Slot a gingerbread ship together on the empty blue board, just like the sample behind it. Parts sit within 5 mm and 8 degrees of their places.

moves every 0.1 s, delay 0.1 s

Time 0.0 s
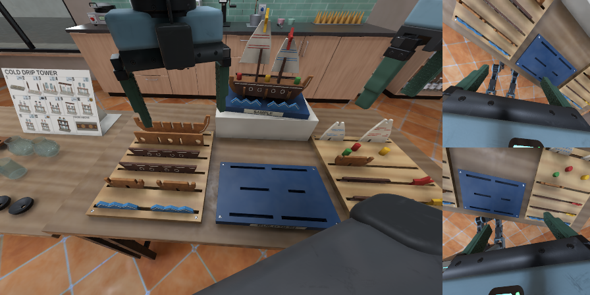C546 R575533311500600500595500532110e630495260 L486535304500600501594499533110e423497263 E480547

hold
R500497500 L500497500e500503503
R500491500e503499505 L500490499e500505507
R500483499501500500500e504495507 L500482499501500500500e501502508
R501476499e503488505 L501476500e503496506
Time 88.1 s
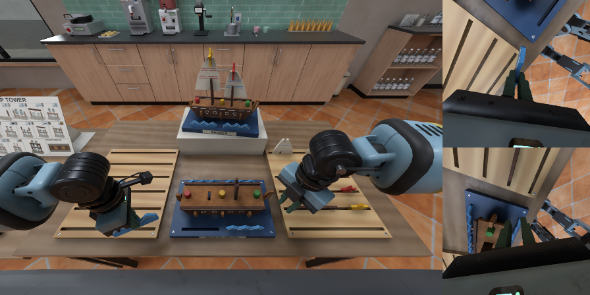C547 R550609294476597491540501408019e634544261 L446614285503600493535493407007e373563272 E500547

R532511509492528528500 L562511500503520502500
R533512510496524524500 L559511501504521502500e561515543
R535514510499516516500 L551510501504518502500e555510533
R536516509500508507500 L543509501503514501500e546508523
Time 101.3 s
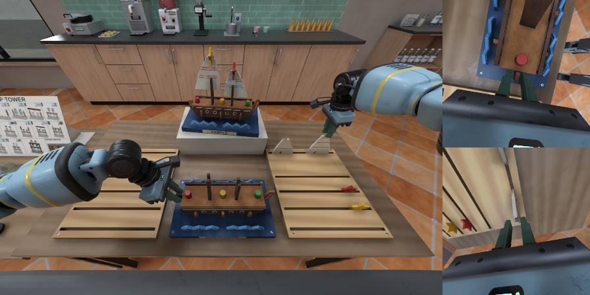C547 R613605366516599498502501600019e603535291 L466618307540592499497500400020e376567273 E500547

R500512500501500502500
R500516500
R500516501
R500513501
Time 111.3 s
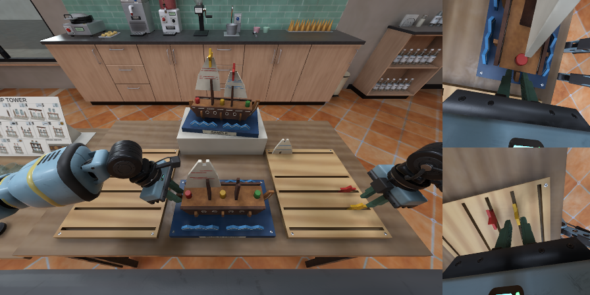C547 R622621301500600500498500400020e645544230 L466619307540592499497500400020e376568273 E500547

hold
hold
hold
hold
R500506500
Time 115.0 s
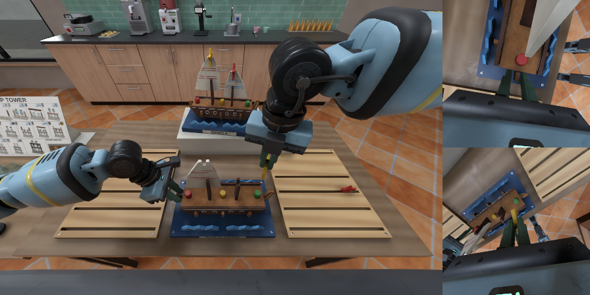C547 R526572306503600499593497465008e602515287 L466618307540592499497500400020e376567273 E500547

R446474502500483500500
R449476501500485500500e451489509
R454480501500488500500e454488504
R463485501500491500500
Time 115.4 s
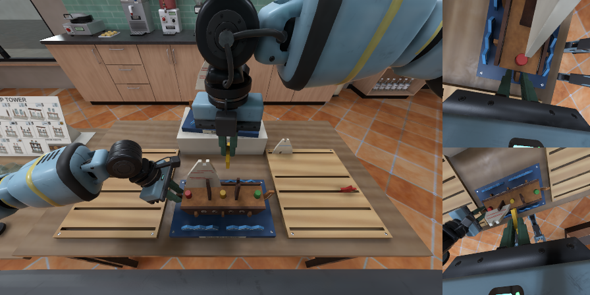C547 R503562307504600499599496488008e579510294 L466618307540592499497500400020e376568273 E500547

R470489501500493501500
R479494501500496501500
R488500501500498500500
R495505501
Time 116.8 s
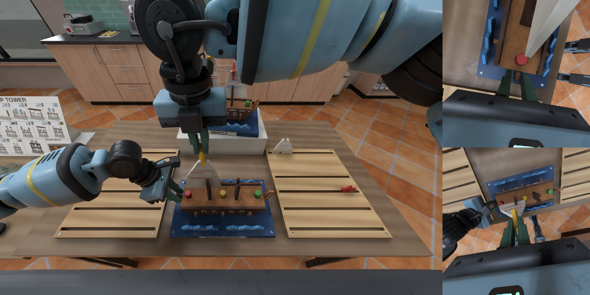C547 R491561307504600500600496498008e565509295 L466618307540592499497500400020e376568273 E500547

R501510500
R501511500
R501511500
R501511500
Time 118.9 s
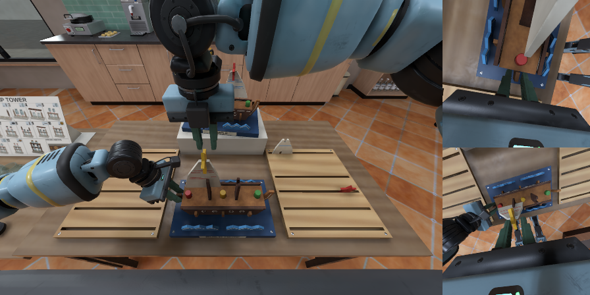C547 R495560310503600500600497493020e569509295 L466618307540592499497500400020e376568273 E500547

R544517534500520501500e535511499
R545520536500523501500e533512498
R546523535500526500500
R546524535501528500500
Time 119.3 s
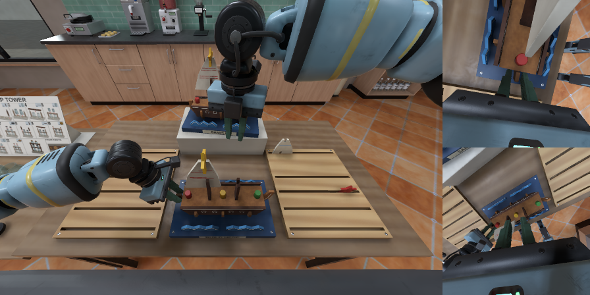C547 R513567324502600499594497465020e583513294 L466618307540592499497500400020e376568273 E500547

R546525535501529501500
R545526535500529501500
R544526535500530500500
R545527535501530500500
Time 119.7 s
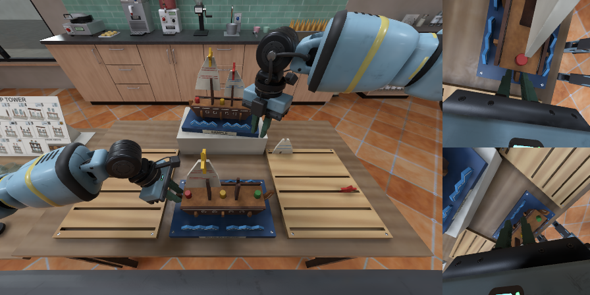C547 R533577338501600499571498429020e594520292 L466618307540592499497500400020e376568273 E500547

R544528534501529500500e512512497
R544530534501528500500
R542530534501526500500
R542532532501523500500
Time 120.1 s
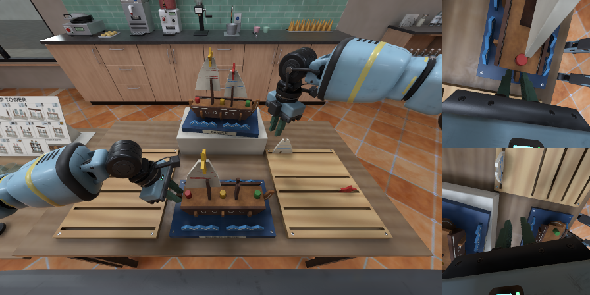C547 R552590353501600499534499406020e599527292 L466618307540592499497500400020e376568273 E500547

R537530529501519500500
R531528525501515500500
R522526518501511500500
R514523512501507500500
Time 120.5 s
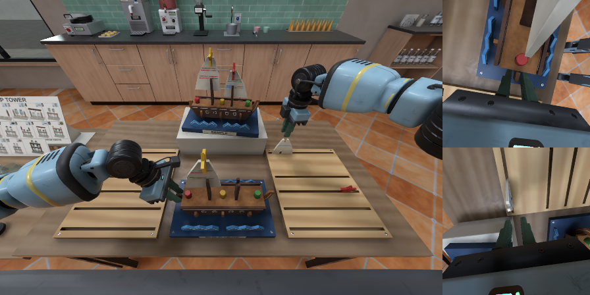C547 R569603364500600499505499400020e598536294 L466618307540592499497500400020e376568273 E500547

R507517506501503500500
R502511502
hold
R499502501
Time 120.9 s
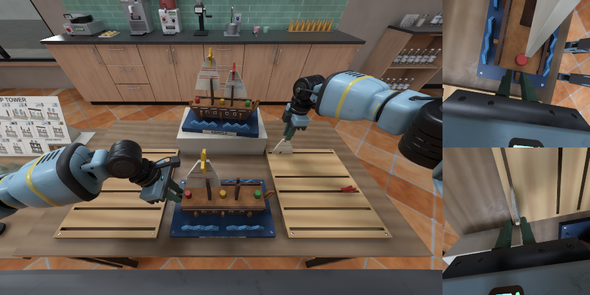C547 R573611367500600500498500400020e596541295 L466618307540592499497500400020e376568273 E500547

hold
R500500500
hold
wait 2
R500506500
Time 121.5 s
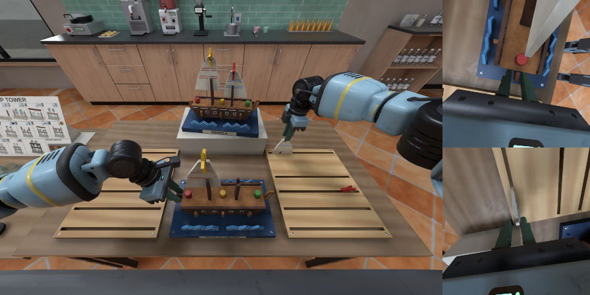C547 R573611368500600500498500400020e596541295 L466618307540592499497500400020e376568273 E500547

R500512499
R501516499
R501516500
R500512500
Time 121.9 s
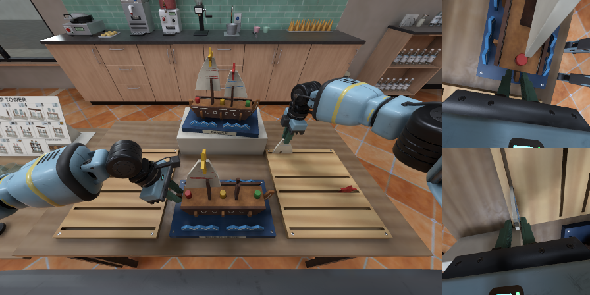C547 R573616367500600500498500400020e596543295 L466618307540592499497500400020e376568273 E500547

R500508500500500500480
hold
hold
hold
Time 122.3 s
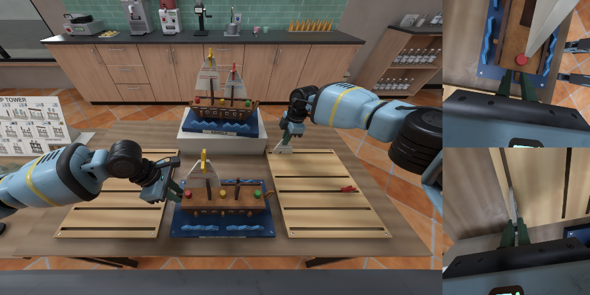C547 R573619367500600500498500400007e595545295 L466618307540592499497500400020e376568273 E500547

R500500500
R500495500
R500489500
R500484499
R498483497
R492481491
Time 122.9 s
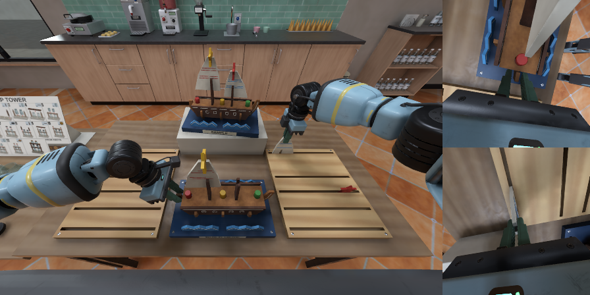C547 R573615367500600500498500400007e596543295 L466618307540592499497500400020e376568273 E500547

R484479483
R476474474
R470470467e512474492
R467468463
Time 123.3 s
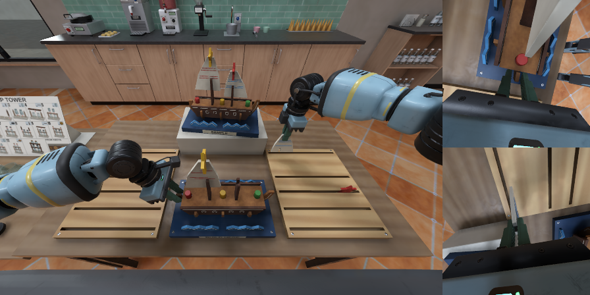C547 R566605361500600501498501400007e601536292 L466618307540592499497500400020e376568273 E500547

R465468462
R465470461
R464469460
R464470460
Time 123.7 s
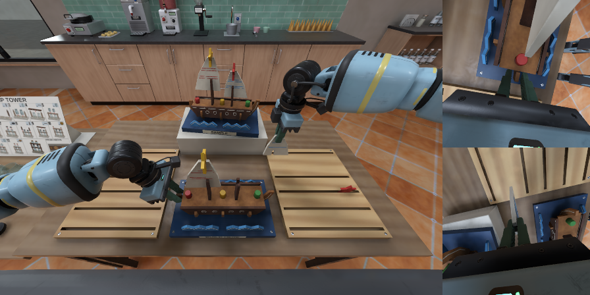C547 R551592345500600501498501400007e604526289 L466618307540592499497500400020e376568273 E500547

R463470460
R463472460e487479500
R463473460e484477500
R464475460
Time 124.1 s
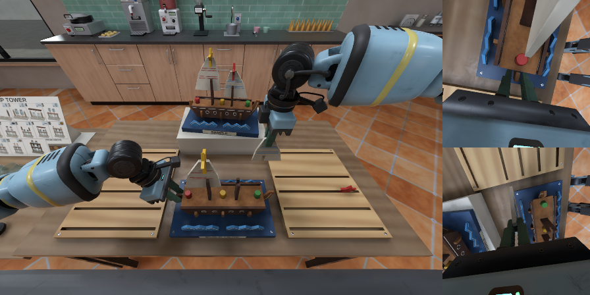C547 R535579329500600502498502400007e601517288 L466618307540592499497500400020e376568273 E500547

R466478462
R470484467
R474490473
R481499480
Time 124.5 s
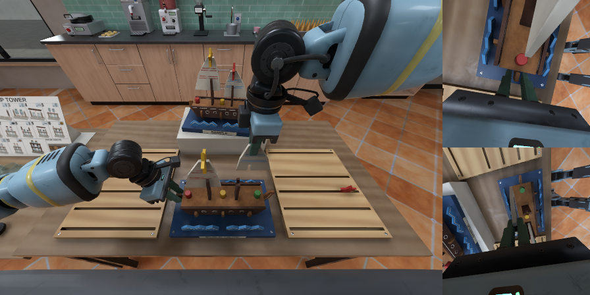C547 R520570313500600502498502400007e594509289 L466618307540592499497500400020e376568273 E500547

R488506487
R495509494
R499509499
hold
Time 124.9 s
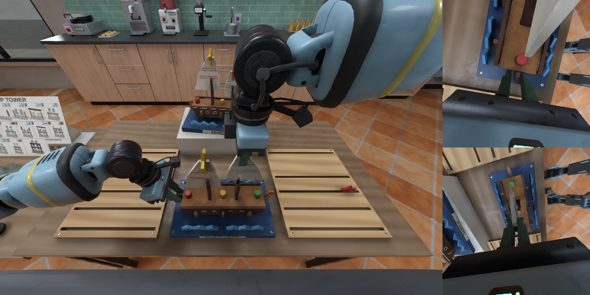C547 R514571307500600501498501400007e589509290 L466618307540592499497500400020e376568273 E500547

R501502500
hold
hold
R500500500
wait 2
R500502500
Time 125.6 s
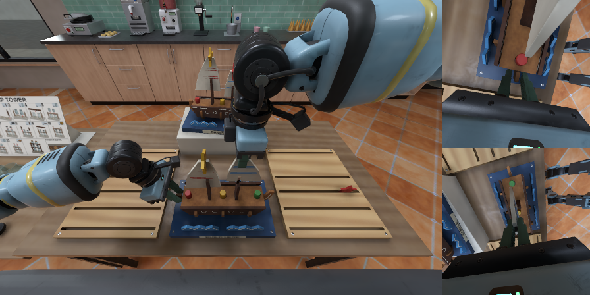C547 R514573307500600501498501400007e589509290 L466618307540592499497500400020e376568273 E500547

R500504500
R500507500
R500509500e498501501
R500511500e498501501
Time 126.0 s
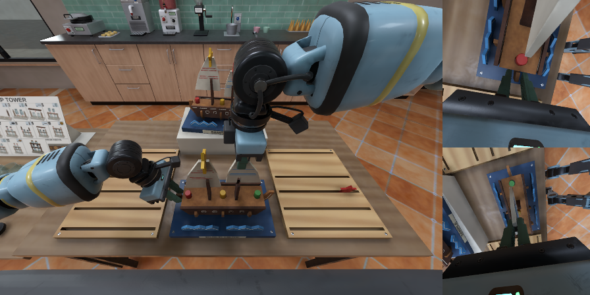C547 R513575307499600501498501400007e589510291 L466618307540592499497500400020e376568273 E500547

R500511500
R501512500
R501512500
R501513500500500502500
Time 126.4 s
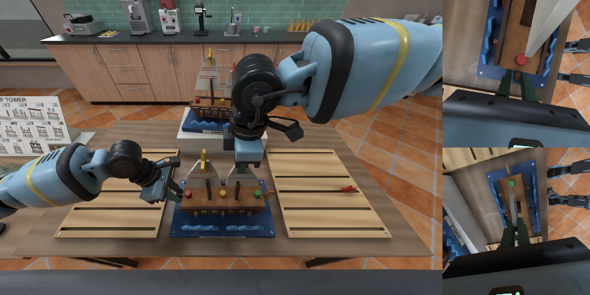C547 R513580307500600501498501400007e589512291 L466618307540592499497500400020e376568273 E500547

R502513500500500503500
R503512500500500503500
R502510500500500503500
R501508500
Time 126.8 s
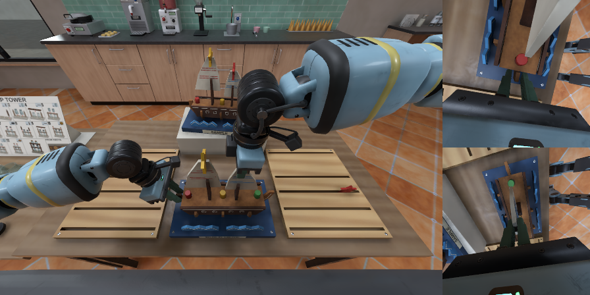C547 R514585307496600501498501400007e591515292 L466618307540592499497500400020e376568273 E500547

R501506501
hold
hold
R500501500500500500512
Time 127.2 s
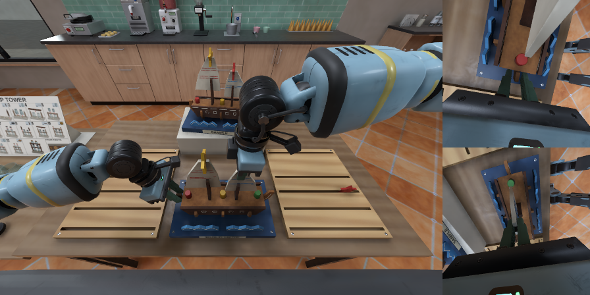C547 R514587307495600501498501400007e592517292 L466618307540592499497500400020e376568273 E500547

hold
hold
hold
R501499499
R501494500
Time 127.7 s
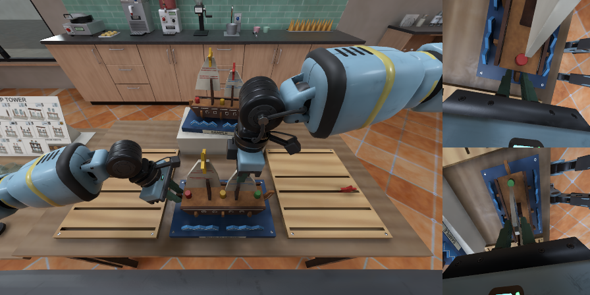C547 R514587307495600501498501400019e592517292 L466618307540592499497500400020e376568273 E500547

R501487500
R502481500
R504478500
R515484502
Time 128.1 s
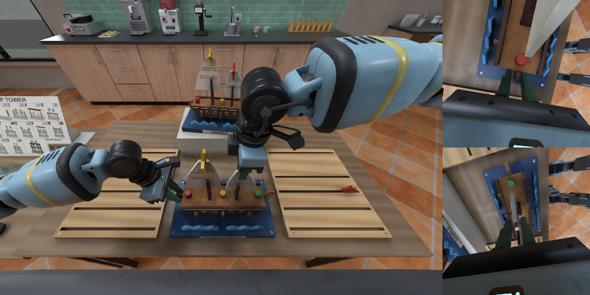C547 R515583307495600501498501400019e593515291 L466618307540592499497500400020e376568273 E500547

R527493504e524497488
R542504505e536503483
R553511506
R559517507500500499500
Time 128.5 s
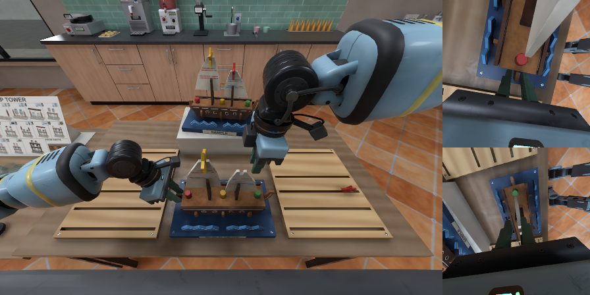C547 R525579308495600501498501400019e602514286 L466618307540592499497500400020e376568273 E500547

R561520507
R560522507500500499500e540517470
R561523507500500498500
R560523507
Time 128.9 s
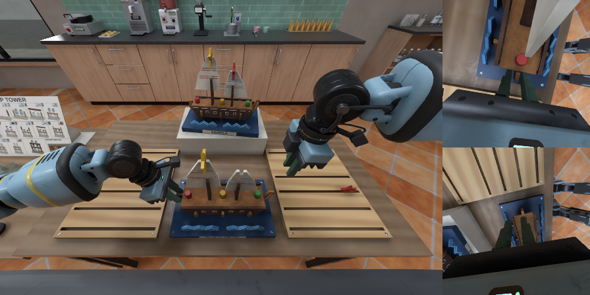C547 R551587311496600501498501400019e622522274 L466618307540592499497500400020e376568273 E500547

R559524507
R559524507500501498500
R560526507e520514471
R558526507
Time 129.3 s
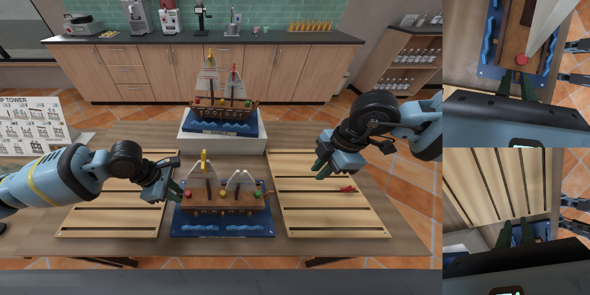C547 R577598313498600501498501400019e634531260 L466619307540592499497500400020e376568273 E500547

R558526508500500499500
R557527507
R554526507500500498500
R547524506
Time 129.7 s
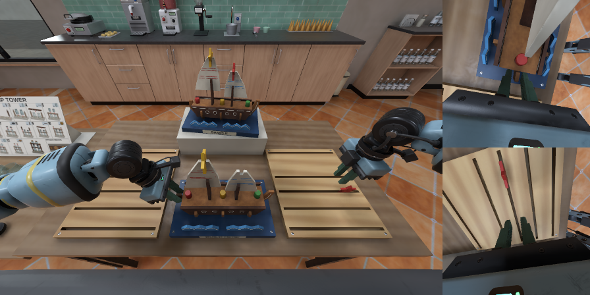C547 R605611315499600500498500400019e641538248 L466618307540592499497500400020e376568273 E500547

R539521505
R529518503
R519514502e500501500
R510512502
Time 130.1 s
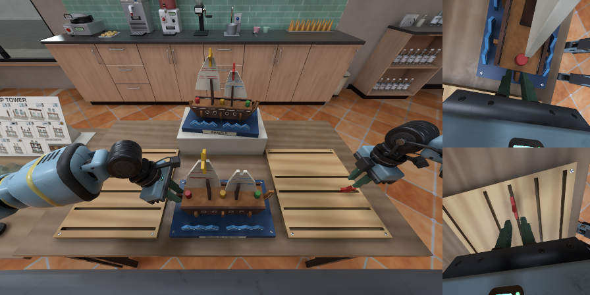C547 R620619316500600499498499400019e641540246 L466618307540592499497500400020e376568273 E500547

R503509501
R500506500
R500502500
hold
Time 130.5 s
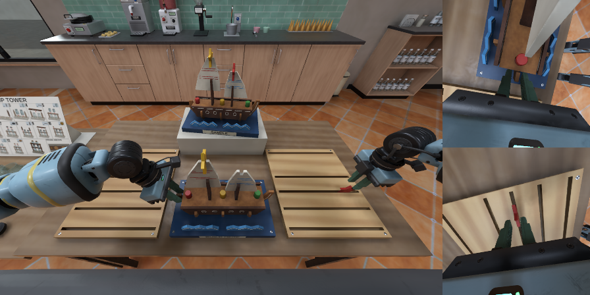C547 R622623317500600500498500400019e641541247 L466619307540592499497500400020e376568273 E500547

hold
hold
R500506500
R500513500
R500516500
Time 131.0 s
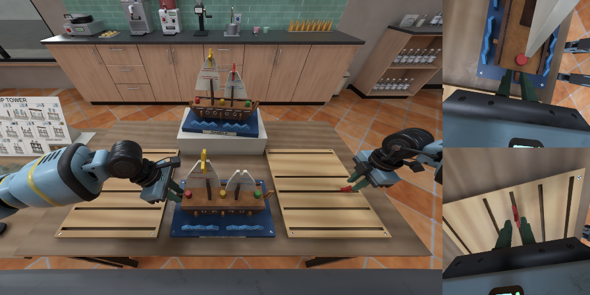C547 R622626317500600500498500400019e641542248 L466619308540592499497500400020e376568273 E500547

R501515500
R501512500
R500508500501500500480
R500504500
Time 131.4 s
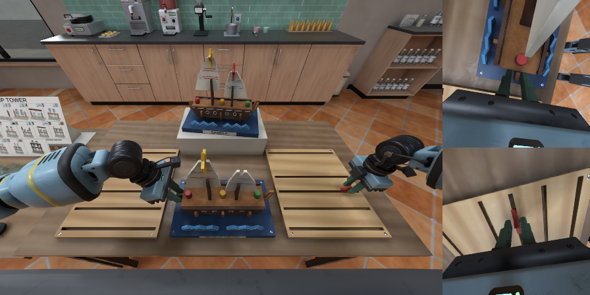C547 R622630317501600500498500400019e640543249 L466619307540592499497500400020e376568273 E500547

hold
hold
R500500500
R500495500
R500489500
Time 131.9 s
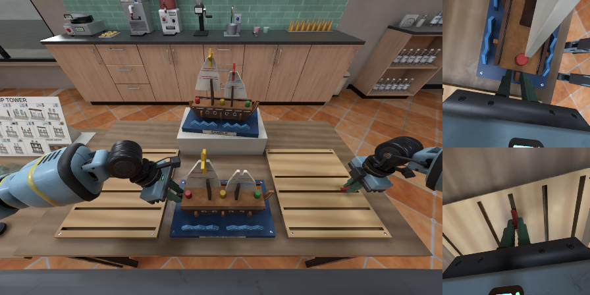C547 R622631317501600501498501400008e640543249 L466619308540592499497500400020e376568273 E500547

R499485500
R496484500499499500500
R487482499500496500500
R476480497500492500500
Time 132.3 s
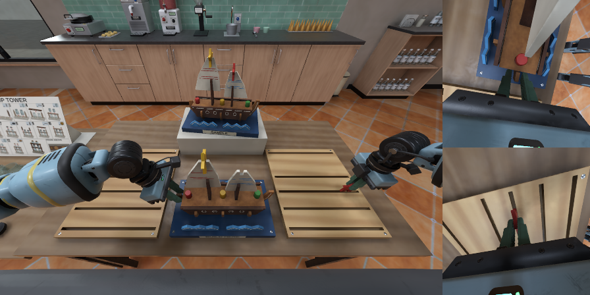C547 R621625317501600500498500400007e641542247 L466619308540592499497500400020e376568273 E500547

R464475495500488500500e498490505
R455471495500484500500e496487509
R449469494500480500500
R447470494500477500500
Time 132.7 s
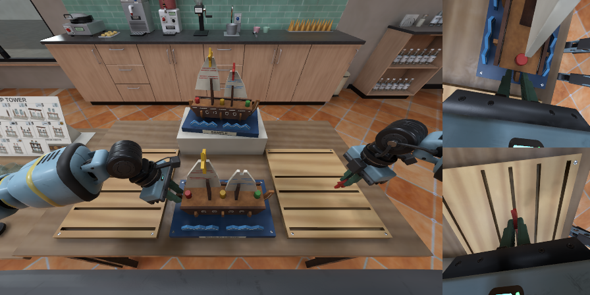C547 R607614315501600501515501401007e640538248 L466618307540592499497500400020e376568273 E500547

R447471494501475501500
R446470493501473501500e487484522
R446470493500472501500e483481526
R445471494500472501500e480481528
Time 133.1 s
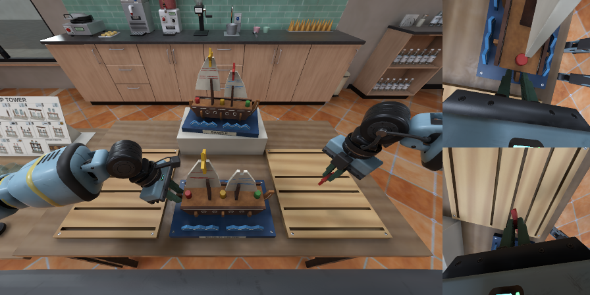C547 R584601313500600502550502413007e636532256 L466618307540592499497500400020e376568273 E500547

R446472494500472501500e476482529
R446472493500472501500e473481529
R446472493500472501500e470482529
R445472493501473501500e466480528
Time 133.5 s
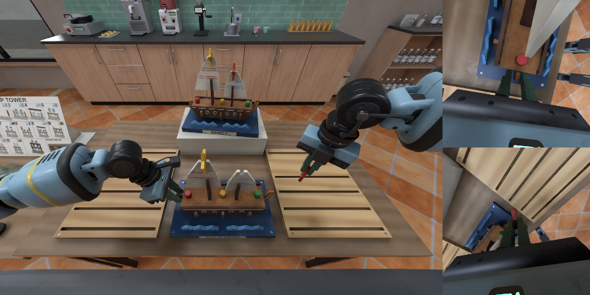C547 R560589311498600502581503442007e626524269 L466618307540592499497500400020e376568273 E500547

R445473493500475501500e462479527
R446475493500477501500
R449476494500480502500
R455480494500484501500
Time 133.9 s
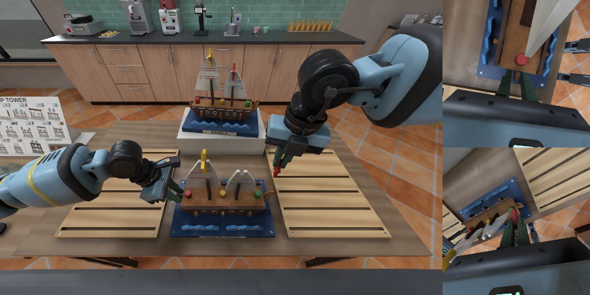C547 R536577309497600501597504476007e610516282 L466619307540592499497500400020e376568273 E500547

R462484495500489501500
R470488496500492501500e473490509
R480495498500495501500
R488500499500497500500
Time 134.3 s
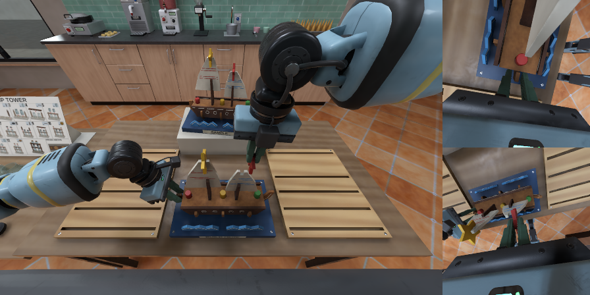C547 R519570307495600500600505495007e597512288 L466619307540592499497500400020e376568273 E500547

R495505500
R499507500
R501506500
hold
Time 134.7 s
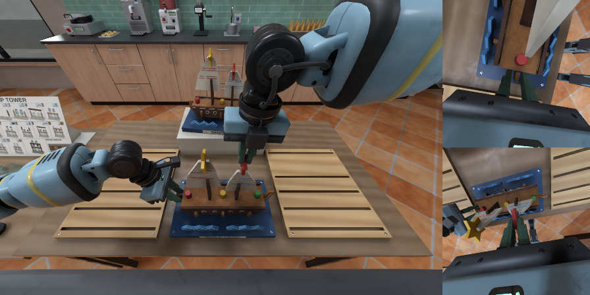C547 R515571307495600500600505498007e593512290 L466619307540592499497500400020e376568273 E500547

hold
R500500500
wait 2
R501502500500500501500
R502504500
R501506500500500501500
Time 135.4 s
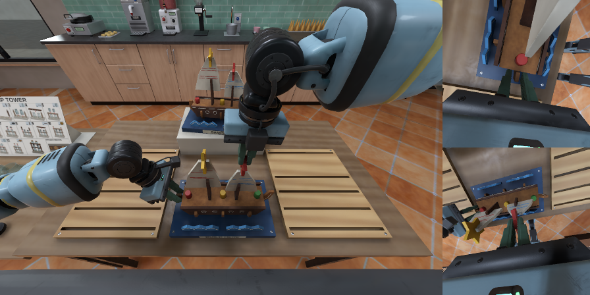C547 R515572307495600500600505497007e594512290 L466619307540592499497500400020e376568273 E500547

R500508500
R500510500
R500511500
R500511500
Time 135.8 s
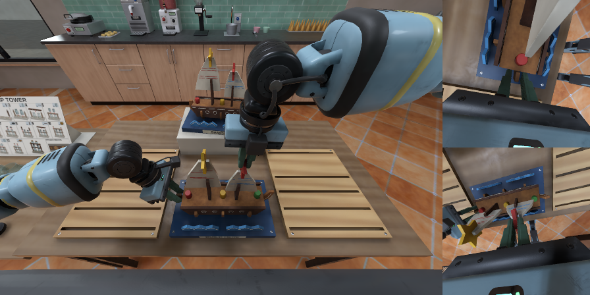C547 R515575307494600500600506497007e594514290 L466619307540592499497500400020e376568273 E500547

R499511500
R496508500500499497500
R494505500500500494500
R492502500500500493500
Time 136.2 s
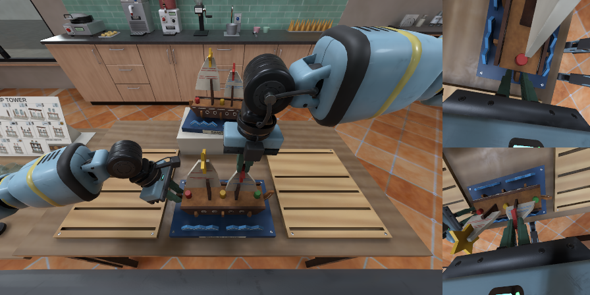C547 R514580307496600500600504498007e592516292 L466619307540592499497500400020e376568273 E500547

R493500500500500493500
R496499500
hold
R502500500500500501500
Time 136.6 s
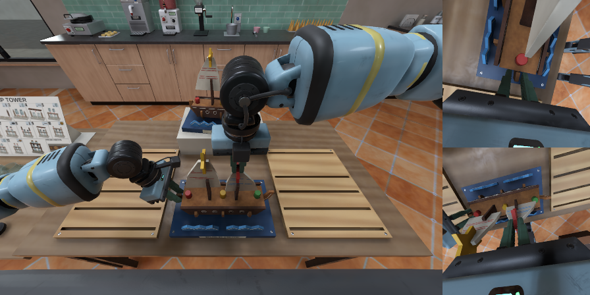C547 R512580307505600500600495498007e585514294 L466619307540592499497500400020e376568273 E500547

R503500500500500503500
R503500500500500504500
R504501500500500503500e508499497
R503501500500500502500
